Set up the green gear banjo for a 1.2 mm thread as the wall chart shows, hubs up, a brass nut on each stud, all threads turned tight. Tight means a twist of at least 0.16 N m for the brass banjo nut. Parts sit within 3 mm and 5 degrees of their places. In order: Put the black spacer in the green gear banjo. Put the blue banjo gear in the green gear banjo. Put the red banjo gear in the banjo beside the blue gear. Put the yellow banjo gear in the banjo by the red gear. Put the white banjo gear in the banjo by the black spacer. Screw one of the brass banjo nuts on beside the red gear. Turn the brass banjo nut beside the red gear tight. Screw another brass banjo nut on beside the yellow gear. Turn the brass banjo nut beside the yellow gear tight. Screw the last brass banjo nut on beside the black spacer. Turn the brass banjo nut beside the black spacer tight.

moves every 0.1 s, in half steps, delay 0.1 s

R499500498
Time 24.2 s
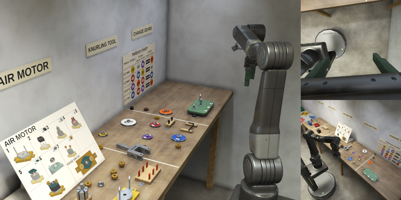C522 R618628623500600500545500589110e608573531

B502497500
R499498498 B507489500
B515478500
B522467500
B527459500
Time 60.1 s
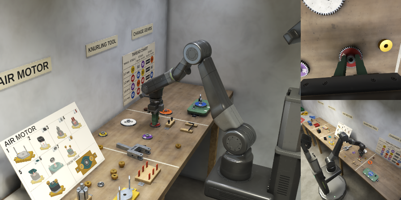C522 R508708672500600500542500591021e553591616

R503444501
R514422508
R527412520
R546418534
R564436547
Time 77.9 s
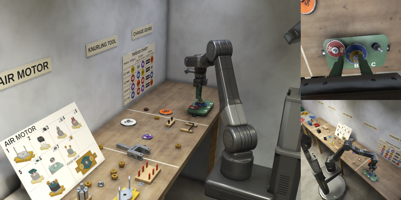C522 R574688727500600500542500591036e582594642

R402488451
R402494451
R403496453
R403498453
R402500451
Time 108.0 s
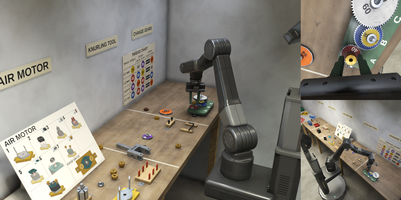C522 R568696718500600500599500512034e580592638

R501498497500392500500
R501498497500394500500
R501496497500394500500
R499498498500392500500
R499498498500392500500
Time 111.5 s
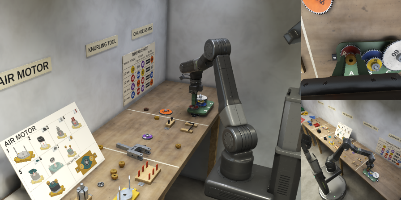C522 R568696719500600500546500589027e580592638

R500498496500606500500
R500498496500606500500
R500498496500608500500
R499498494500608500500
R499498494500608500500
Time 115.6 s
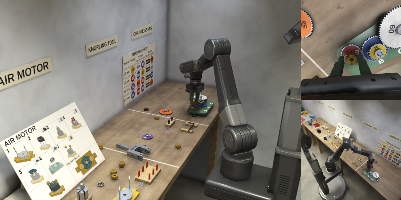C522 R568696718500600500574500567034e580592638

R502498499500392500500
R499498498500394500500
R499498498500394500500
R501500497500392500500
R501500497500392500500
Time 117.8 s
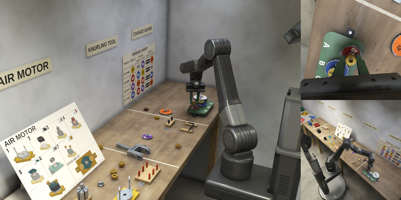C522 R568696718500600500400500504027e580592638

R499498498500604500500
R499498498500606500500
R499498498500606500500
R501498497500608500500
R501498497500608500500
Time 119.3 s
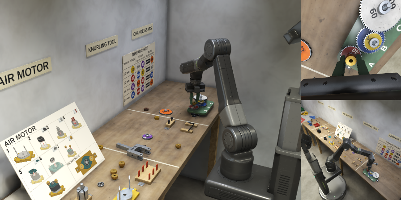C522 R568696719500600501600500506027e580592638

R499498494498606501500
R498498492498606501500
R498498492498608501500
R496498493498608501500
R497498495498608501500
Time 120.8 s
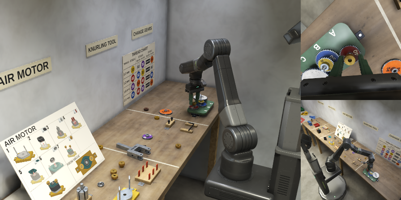C522 R568696718501600500415500447037e580592638

hold
hold
hold
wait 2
R501498497500454500500
R501498497500408500500
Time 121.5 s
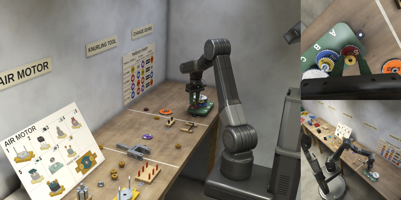C522 R568696718500600500418500443034e580592638

R501498497500394500500
R501498497500394500500
R501498497500394500500
R501498497500392500500
R499498498500392500500
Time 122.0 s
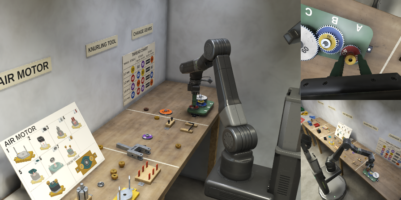C522 R568696718500600500505500400034e580592638

R499498498500392500500
R501500497500392500500
R501500497500394500500
R501498497500394500500
R501498497500392500500
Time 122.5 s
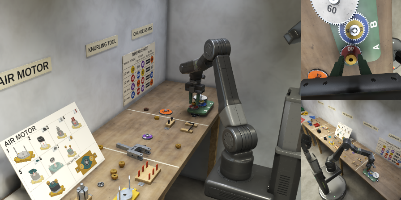C522 R568696718500600500588500453034e580592638

R501498497500392500500
R502498499500394500500
R502498499500394500500
R501498497500392500500
R501498497500392500500
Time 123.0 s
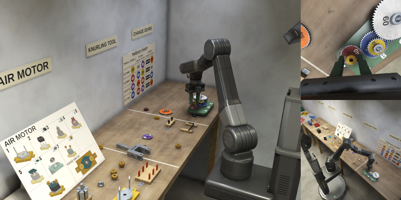C522 R568696719500600500591500542034e580592638

R501498497500392500500
R501498497500394500500
R501498497500394500500
R501498497500392500500
R499498498500392500500
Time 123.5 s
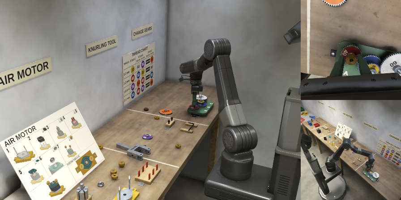C522 R568696718500600500501500600034e580592638

R499498498500392500500
R501498497500392500500
R501498497500394500500
R501498497500394500500
R501498497500392500500
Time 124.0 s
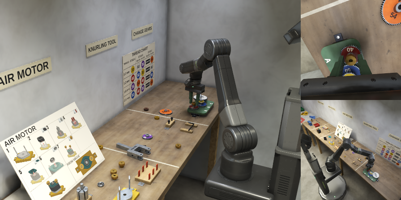C522 R568696718500600500415500552034e580592638

R501498497501400502500
R501498497501438502500
hold
hold
R501498497500500500466
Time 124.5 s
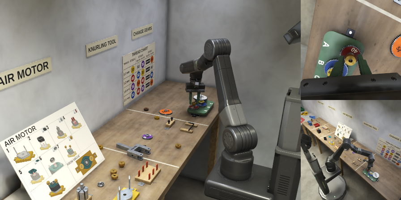C522 R568696718500600500400500496034e580592638

hold
hold
hold
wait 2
R499498498500508500500
R499498498500546500500
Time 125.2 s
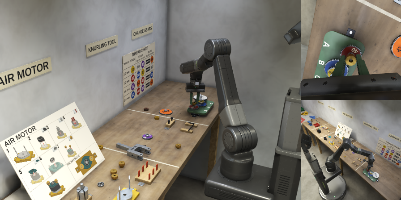C522 R568696718500600500400500497027e580592638

R499498498500586500500
R499498498500604500500
R499498498500608500500
R499498498500608500500
R501498497500606500500
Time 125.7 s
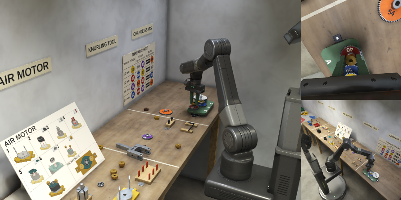C522 R568696718500600500432500573027e580592638

R501498497500606500500
R501498497500608500500
R501498497500608500500
R502498495500608500500
R502498495500608500500
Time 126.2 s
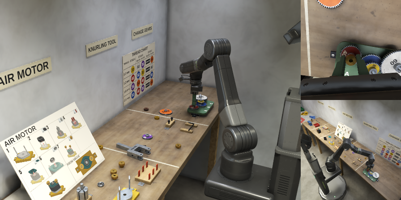C522 R568696719500600500527500596027e580592638

R502498495499608498500
R502498495499608498500
R501498493500606500500
R501500493500606500500
R501500493498608501500
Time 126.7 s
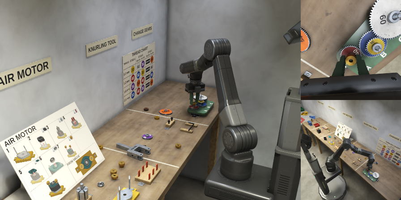C522 R568696719500600501596500527027e580592638

R499500494498608501500
R499500494498608501500
R498500492498608501500
R498500492498606501500
R496500493499606503500
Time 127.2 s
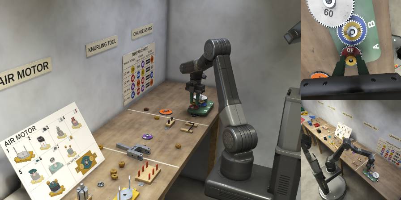C522 R569696719501600500572500431027e580592638

R497500495501608502500
R497500495500608500500
R497500495500608500500
R495500496501608502500
R495500496501606502500
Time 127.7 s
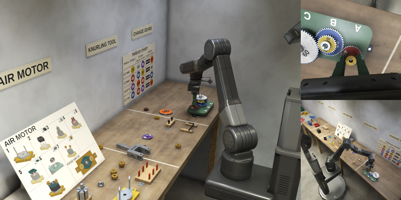C522 R569696719501600500478500402027e580592638

R495500496501606502500
R496500497501600502510
R496500497500562500507
R496500497500522500500
hold
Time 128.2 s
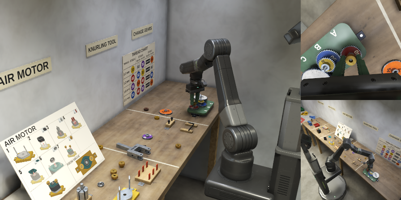C522 R568697718501600500415500447027e580593638

hold
hold
hold
hold
hold
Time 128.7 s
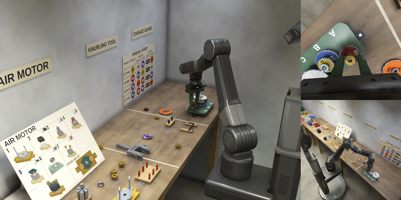C522 R568697718500600500415500447034e580593638

hold
R502498499501456502500
R501498497501412502500
R501496497500398500500
R501498497500398500500
R501498497500398500500
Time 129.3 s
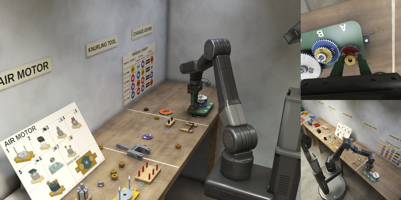C522 R568697718500600500453500412034e580592638

R501498497500398500500
R501498497500398500500
R501498497500398500500
R501498497500398500500
R499498498500398500500
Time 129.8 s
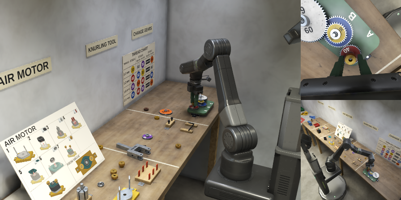C522 R568697718500600500547500412034e580592638

R499498498500396500500
R501498497500396500500
R501498497500398500500
R502498499500398500500
R502498499500398500500
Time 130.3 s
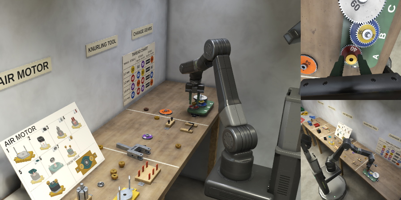C522 R568697718500600500600500491034e580592638

R501500497500406500500
R501498497500442500500
R501498497500480500500
hold
R501498497500500500466
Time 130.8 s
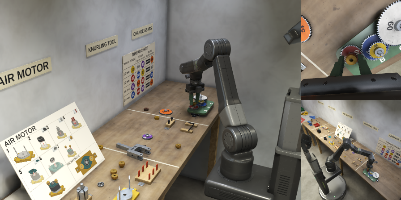C522 R568697718500600500585500553034e580592639

hold
hold
hold
hold
hold
R498498496500508500500
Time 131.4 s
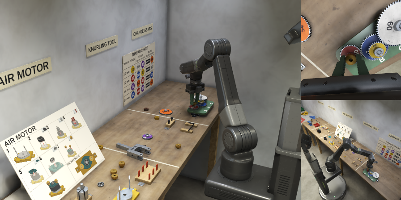C522 R568697719500600500585500553027e580593639

R498498496501544502500
R498498496501582502500
R498498496500600500500
R498498496500604500500
R498498496500604500500
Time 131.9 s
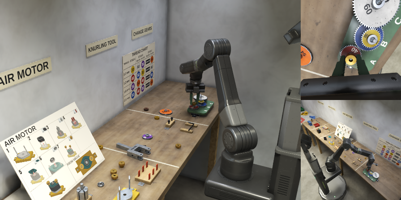C522 R568697719500600500600500495027e580592638

R498498496500604500500
R498498496500604500500
R498498496500604500500
R500498496500604500500
R500498496500604500500
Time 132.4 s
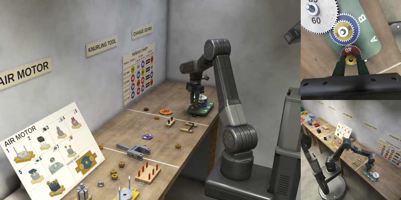C522 R568697719500600500551500414027e580593639

R500498496500604500500
R500498496500604500500
R500498496500606500500
R502498495500606500500
R502498495500606500500
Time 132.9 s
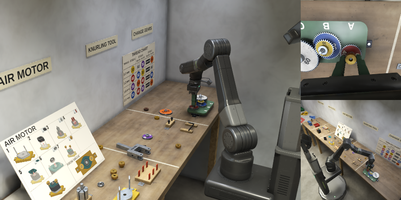C522 R568697719500600500457500410027e580592638

R502498495500598500500
R500498496500562500500
hold
hold
hold
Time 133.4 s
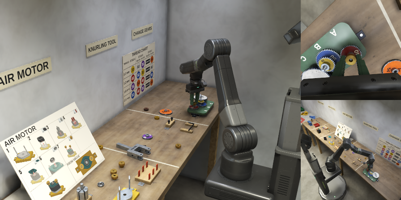C522 R568697719500600500416500446027e580592638

R498498496500504500510
R498498496500504500508
hold
hold
hold
hold
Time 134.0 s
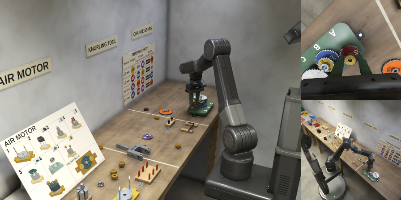C522 R568697718500600500415500447035e580592638

hold
hold
R496472489
R489446476500498500500
R472444449500492500500
R455454422500486500513
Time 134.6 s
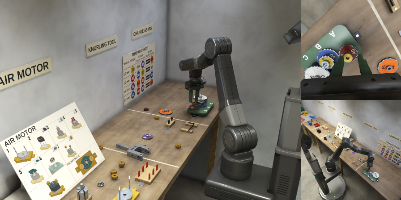C522 R566690715500600500416500446035e580590635

R448472410500482500500
R446486406500480500500
R446494406498474501500
R446498406498468501500
R445498404500458500500
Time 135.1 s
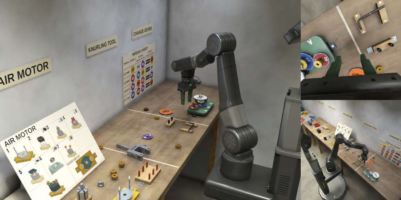C522 R551684690500600500429500430048e579581616

R445498404500448500500
R446498406498446501500
R446500406498444501500
R445498407498444501500
R445498407498446501500
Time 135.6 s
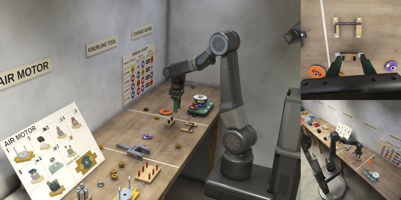C522 R536685664501600500472501404048e580577601

R446500406498446501500
R446500406498444501500
R445498407498444501500
R445498407498444501500
R445498407499444503500
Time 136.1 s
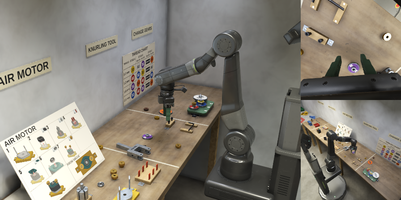C522 R521684639501600500525500403048e580575591

R445500407499446503500
R445500407500446500500
R445500407500444500500
R445500407498444501500
R445498407498444501500
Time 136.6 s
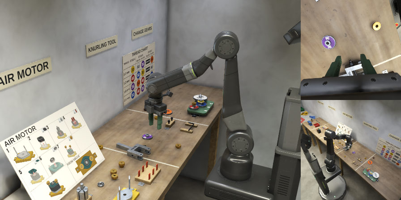C522 R507685615500600501567501426048e577575584

R443498408498444501500
R443500408498446501500
R445500407497446499500
R445500407497444499500
R445498407498444501500
